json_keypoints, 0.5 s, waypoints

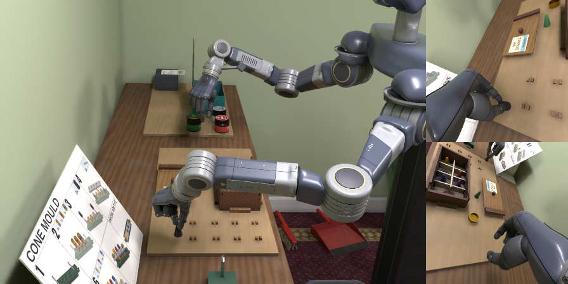R 540 -289 148, 0 0 -100, 50 87 0, 15, tips 15 25 125, 15 68 126, 6 44 74, -10 40 66, -22 39 59. L 623 239 75, -6 -5 -100, -65 76 0, 0, tips 14 -36 125, 16 -56 126, 7 -44 67, -10 -41 60, -22 -40 54. Base. Camera 602 1225 755, -5 -91 -42, -100 4 4
{"right": {"points": [540.5, -289.3, 267.7, 531.7, -304.1, 147.6, 549.3, -273.3, 147.8], "thumb": [15.0, 25.4, 124.6], "index": [15.4, 67.8, 125.9], "middle": [5.9, 43.8, 74.4], "ring": [-9.7, 40.2, 65.9], "little": [-21.7, 39.2, 59.4]}, "left": {"points": [630.7, 245.1, 194.3, 616.7, 246.2, 74.7, 629.6, 231.0, 74.7], "thumb": [14.3, -36.3, 125.0], "index": [15.9, -55.9, 126.3], "middle": [6.5, -43.9, 67.4], "ring": [-10.0, -41.0, 60.0], "little": [-21.5, -40.1, 54.3]}, "base": [0.0, 0.0, 0.000]}

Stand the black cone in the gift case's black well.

{"right": {"points": [540.7, -290.0, 267.4, 531.8, -304.9, 147.3, 549.4, -274.0, 147.5], "thumb": [15.1, 25.1, 124.6], "index": [15.2, 68.1, 125.9], "middle": [5.8, 43.7, 74.4], "ring": [-9.8, 40.5, 64.9], "little": [-21.2, 39.4, 59.7]}, "left": {"points": [618.2, 229.9, 205.6, 604.6, 231.5, 86.0, 617.5, 216.2, 86.0], "thumb": [16.0, -44.3, 122.8], "index": [17.1, -48.1, 123.8], "middle": [6.5, -44.4, 66.9], "ring": [-10.2, -41.1, 59.9], "little": [-21.1, -39.9, 54.2]}, "base": [-0.5, -0.6, 0.000]}
